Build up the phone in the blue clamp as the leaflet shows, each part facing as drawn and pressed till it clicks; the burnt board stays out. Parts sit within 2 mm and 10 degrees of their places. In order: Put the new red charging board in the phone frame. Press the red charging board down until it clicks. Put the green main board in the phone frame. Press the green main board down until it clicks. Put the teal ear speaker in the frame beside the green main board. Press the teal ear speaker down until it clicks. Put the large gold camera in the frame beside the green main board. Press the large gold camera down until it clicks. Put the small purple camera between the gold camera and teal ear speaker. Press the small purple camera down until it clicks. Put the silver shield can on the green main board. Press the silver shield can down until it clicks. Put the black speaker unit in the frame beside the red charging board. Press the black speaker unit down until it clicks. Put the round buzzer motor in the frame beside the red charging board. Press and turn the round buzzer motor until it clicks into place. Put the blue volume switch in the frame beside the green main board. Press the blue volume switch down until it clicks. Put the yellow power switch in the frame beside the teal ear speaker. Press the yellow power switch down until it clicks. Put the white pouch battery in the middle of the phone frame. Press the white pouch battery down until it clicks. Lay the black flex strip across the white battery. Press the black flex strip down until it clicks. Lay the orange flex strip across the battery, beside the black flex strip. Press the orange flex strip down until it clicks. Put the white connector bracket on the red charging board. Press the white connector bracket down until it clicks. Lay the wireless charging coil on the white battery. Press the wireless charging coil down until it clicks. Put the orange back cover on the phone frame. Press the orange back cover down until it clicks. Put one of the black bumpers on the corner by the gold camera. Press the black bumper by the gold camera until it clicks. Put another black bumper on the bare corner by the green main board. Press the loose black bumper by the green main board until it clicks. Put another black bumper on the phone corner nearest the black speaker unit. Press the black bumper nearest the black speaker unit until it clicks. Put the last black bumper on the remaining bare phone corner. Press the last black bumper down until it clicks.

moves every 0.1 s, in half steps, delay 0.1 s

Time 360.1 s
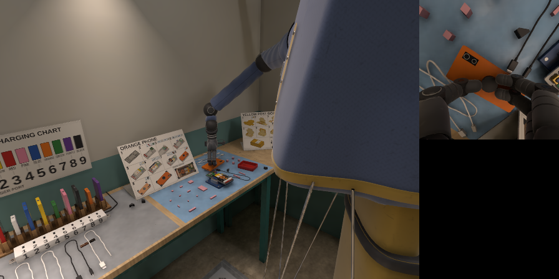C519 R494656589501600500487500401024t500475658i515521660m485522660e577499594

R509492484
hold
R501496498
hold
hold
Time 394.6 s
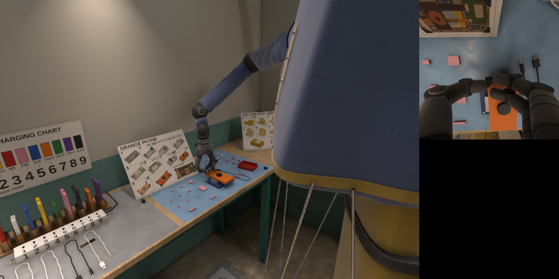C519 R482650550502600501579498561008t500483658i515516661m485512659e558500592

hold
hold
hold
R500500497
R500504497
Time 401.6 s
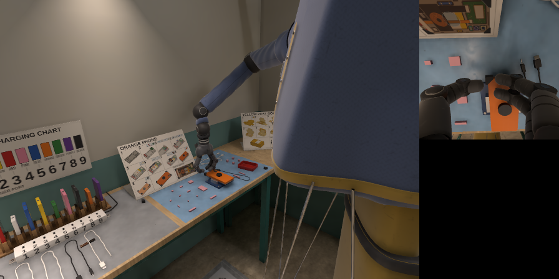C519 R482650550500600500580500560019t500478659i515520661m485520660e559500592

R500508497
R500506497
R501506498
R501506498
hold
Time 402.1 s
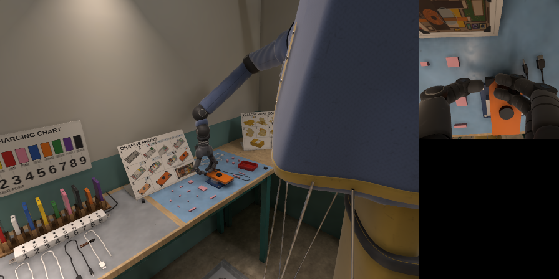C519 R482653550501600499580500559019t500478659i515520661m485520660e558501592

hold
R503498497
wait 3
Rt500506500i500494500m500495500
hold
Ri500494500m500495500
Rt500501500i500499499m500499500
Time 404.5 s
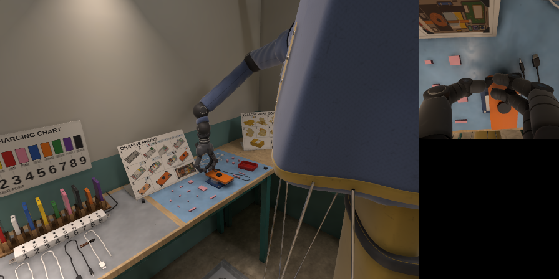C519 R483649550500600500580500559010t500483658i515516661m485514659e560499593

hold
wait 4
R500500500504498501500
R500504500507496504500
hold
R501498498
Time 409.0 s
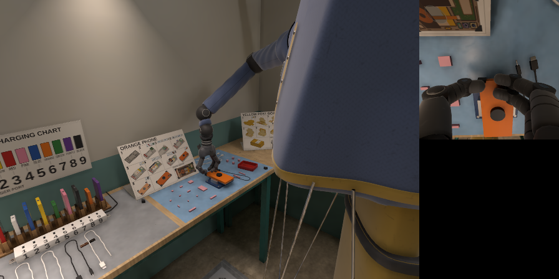C519 R486653553500600500579500561016t500480660i515518661m485518660e563500593

Rt500500499e502494501
Rt500501498
hold
hold
R492486491t500498500i500502500m500502500
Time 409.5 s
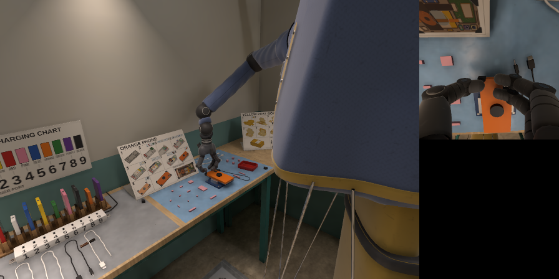C519 R486651553500600500579500561016t500480659i515518661m485518660e563499593

R479474482t500498500
R454474465500504500500
R430482449500508500500
R409490434500514500500e396512476
R397492426500518500500
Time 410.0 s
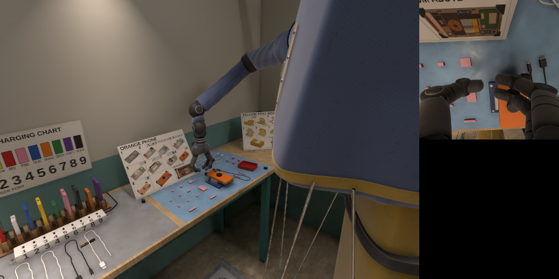C519 R472647543500600500583500556020t500478659i515520661m485520660e549500590

R393492422500520500500
R396494422500522500500
R394492420502524501500
R396492422502522501500e390516446
R393492419500522500500e390514441
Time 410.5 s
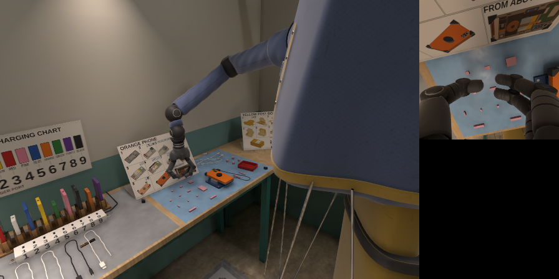C519 R444646524500600500592500539020t500478659i515520661m485520660e519504579

R394494423500524500500
R394494423500524500500
R394492423502522501500
R397496423502520501500
R397502423502520501500
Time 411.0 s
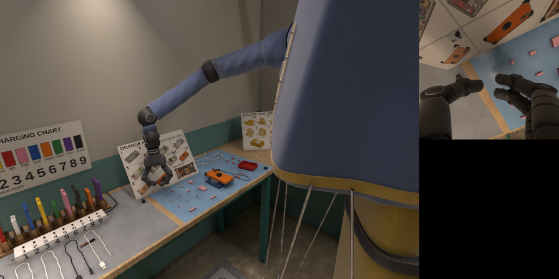C519 R416645504501600500598499519020t500478659i515520661m485520660e493509560

R420522440502516501500
R443540458500512503500e454534443
R473546479e475530465
R495538493
R503520500
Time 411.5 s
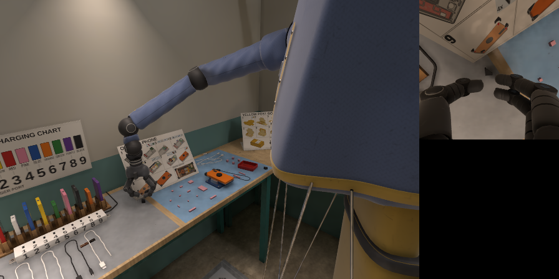C519 R403654494501600500599499510020t500478659i515520661m485520660e482516547

hold
hold
hold
hold
hold
hold
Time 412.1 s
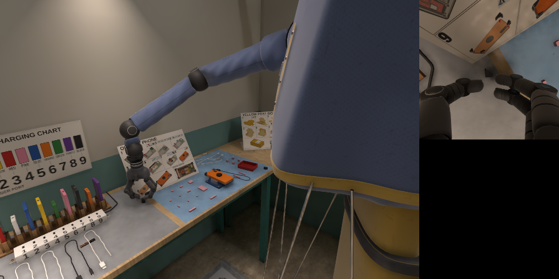C519 R403655495500600500599500510020t500478659i515520661m485520660e482517548

hold
hold
R503502497
R501506496500498500500
R501510496
R500510497
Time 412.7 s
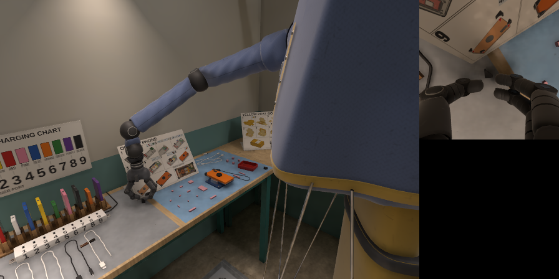C519 R403657494500600500599500511020t500478659i515520661m485520660e482517547

R501510498
R501508498
R501508498
R501508498
R501508498
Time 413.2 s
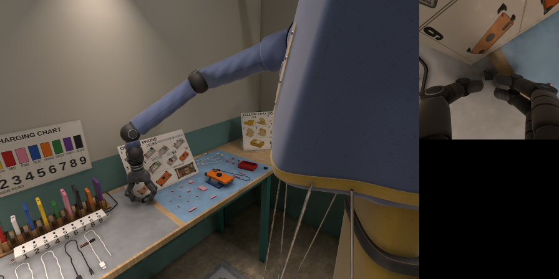C519 R403660495500600500599500511020t500478659i515520661m485520660e482519546

hold
hold
hold
Rt500506500i500494500m500495500
hold
Rt500505500i500494500m500495500
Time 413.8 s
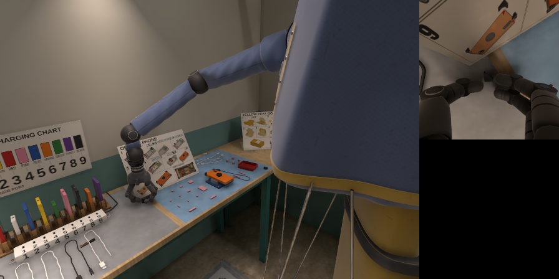C519 R403661495500600500599500511014t500481659i515518661m485518660e482520546

Rt500504500i500496500m500495500
Rt500500499i500498499m500499500
Rt500500498i500498498m500500499
Rt500502498i500496498m500499499
R501498496m500498499
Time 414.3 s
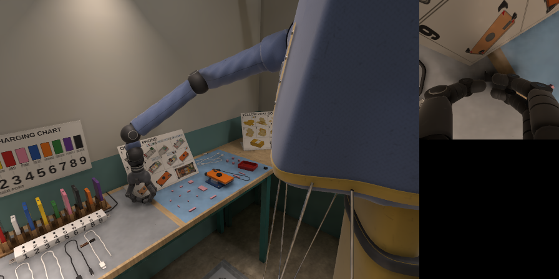C519 R403661495500600500599500511009t500483659i515514660m485514660e482520546

Rt500503499
hold
R501498498
R501492498
R501474498
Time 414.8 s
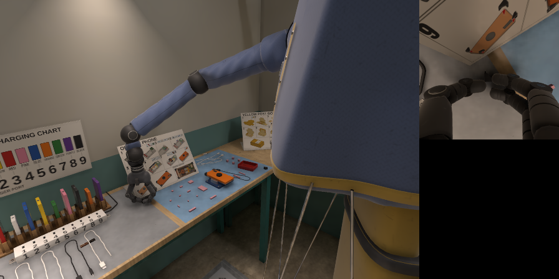C519 R403660494500600500599500511008t500483659i515514661m485512659e482520546

R506452500500498500500
R516432503500496500500
R540428506500492500500
R573440514501490498500
R602462523501486498500
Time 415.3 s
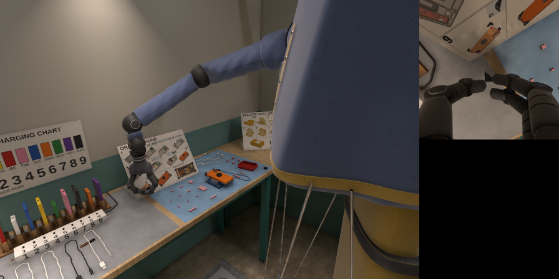C519 R411646496500600501599500516008t500483659i515514661m485512659e488511555

R616482525498484499500e571482565
R619492525498484499500e575484563
R619496525500484497500
R619496525500484497500
R618496526500482497500
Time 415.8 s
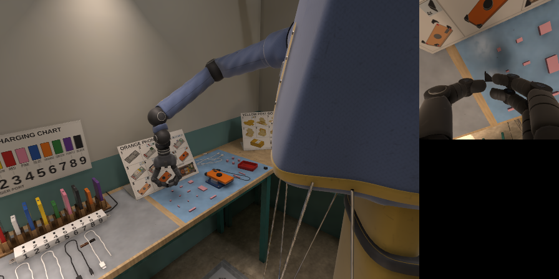C519 R441643504500600501595500531008t500483659i515514661m485512659e508507572

R621496526500482497500
R622496527500482500500e591488548
R619496525500484500500
R619494525498484499500
R621496526500484497500
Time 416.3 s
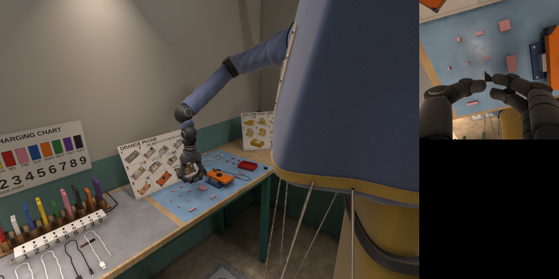C519 R472643511499600500589500545008t500483659i515514661m485512659e532504584

R621494529501482498500
R616494525501484498500e606484534
R621496526498484499500
R611502523498486499500
R596516521501490498500
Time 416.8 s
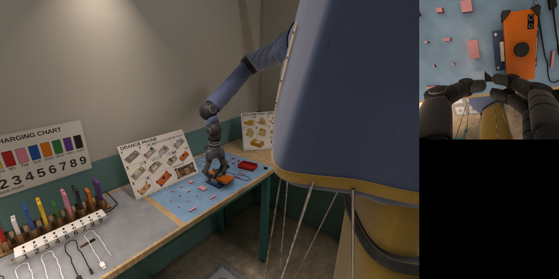C519 R502642519500600500582500558008t500483659i515514661m485512659e561501592

R568528514501494498500
R534532506
R511526499
R500514497
R500502497
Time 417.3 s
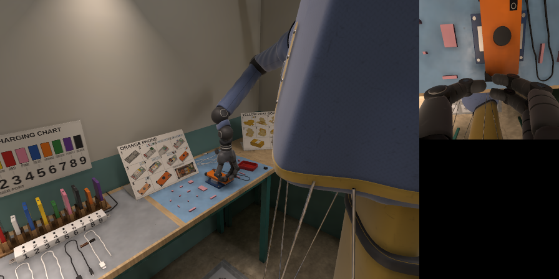C519 R511649521500600501580499560008t500483659i515514661m485512659e567504593

hold
hold
hold
hold
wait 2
R500500494500496500500
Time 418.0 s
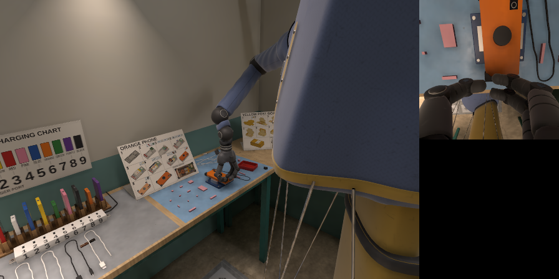C519 R511649521500600501580499560008t500483659i515514661m485512659e568504593

R499502492500494497500
R499502492
hold
hold
hold
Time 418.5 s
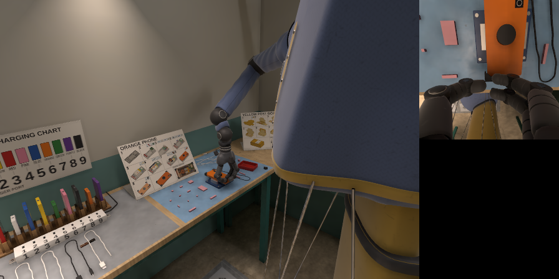C519 R511650520502600500579498562008t500483659i515514661m485512659e565505593

R503500497
R501504498
R501506498
R501506498
R503506497
R503506497
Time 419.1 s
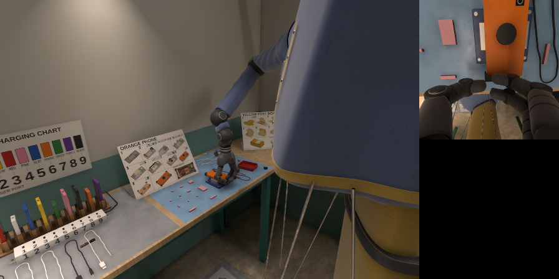C519 R511652520502600500579498562008t500483659i515514661m485512659e565506592

R501504498e497496500
R500502500e502496501
R500500500e504498501
hold
R501498498
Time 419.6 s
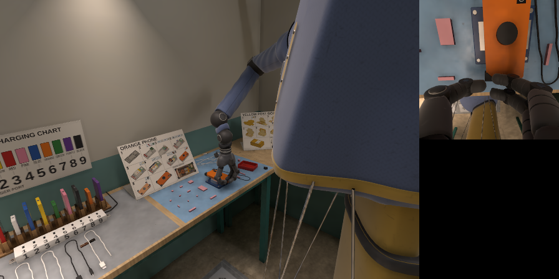C519 R511653520502600500579498562008t500483659i515514661m485512659e564505592

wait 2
Rt500501499i500498499
Rt500499500i500499500
Rt500498500i500502500m500502500
Rt500497500i500503500m500503500
Ri500504500m500504500
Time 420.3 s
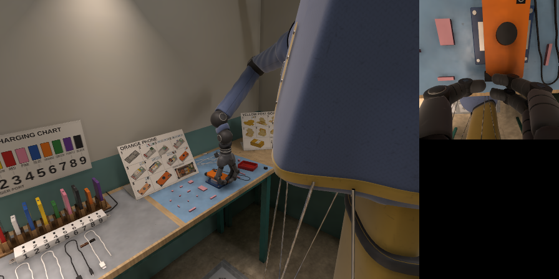C519 R511653521502600500579498562010t500482659i515515661m485513659e564505592

Ri500503500m500504501
hold
hold
R501496498m500501500
R501490498m500501500
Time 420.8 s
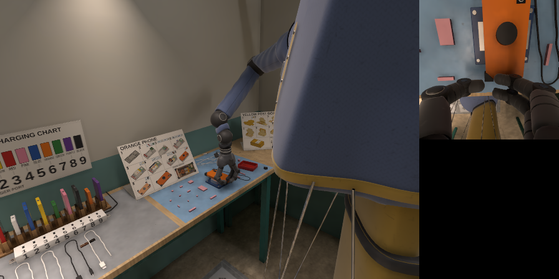C519 R511653520502600500579498562015t500480659i515518661m485517660e564505592

R505488507
R508492518
R510498522500500503500t500501500
R507500517
R503504508
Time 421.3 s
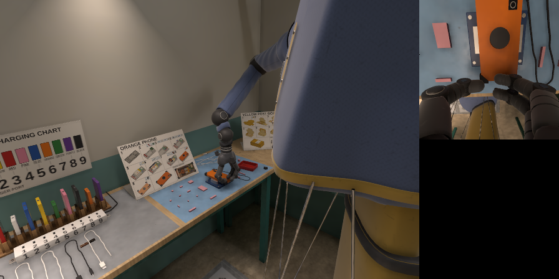C519 R513652524501600500579499562016t500480659i515518661m485518660e570504593

R502510501
R501514498
R503518500t500499501
R504518501t500498503
hold
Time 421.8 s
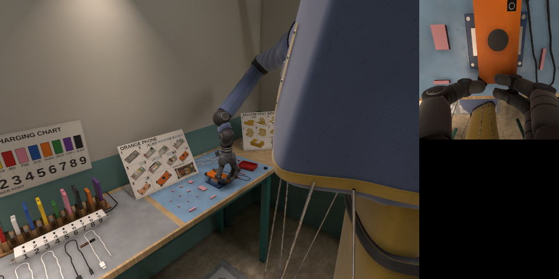C519 R512654525500600500579500562014t500482655i515518660m485518660e571504593

R506512502t500497505
R506504502501500498500t500497506
R504496501t500497506
R503486500t500497506
R501484498
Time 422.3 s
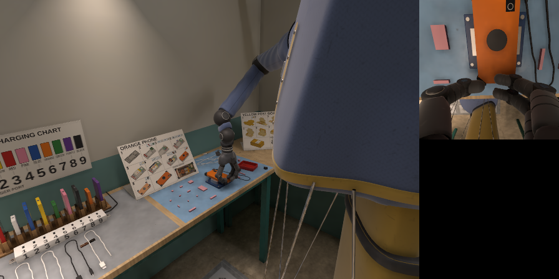C519 R513653525500600500578500562016t500480659i515518660m485518660e572504593

hold
R501494496t500501498
Rt500502497
hold
R501496496
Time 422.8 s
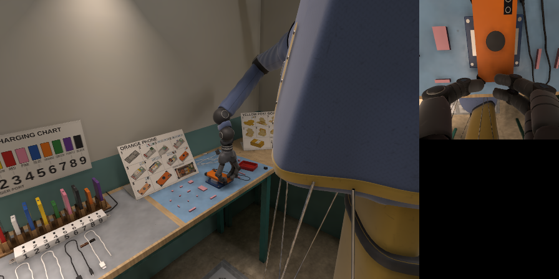C519 R513651525500600500579500562016t500480660i515518660m485518660e572503593

R498492493
R494488489
R493486486
R496488489
hold
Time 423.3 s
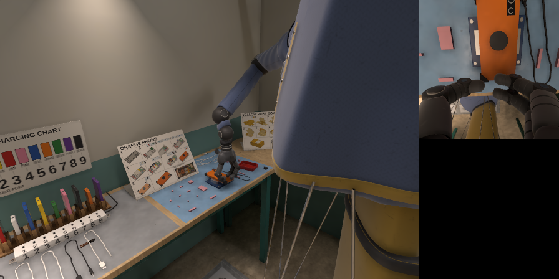C519 R512649523500600500578500562016t500480659i515518660m485518660e570503593

hold
hold
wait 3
R503496500
R505496504
R508504507
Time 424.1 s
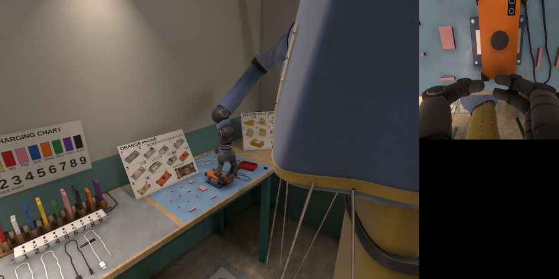C519 R512649524500600500579500562016t500480659i515518660m485518660e571503593

R508514507
R505516504
R503514500e496500499
R500514497e497502500
R500518497e496506499
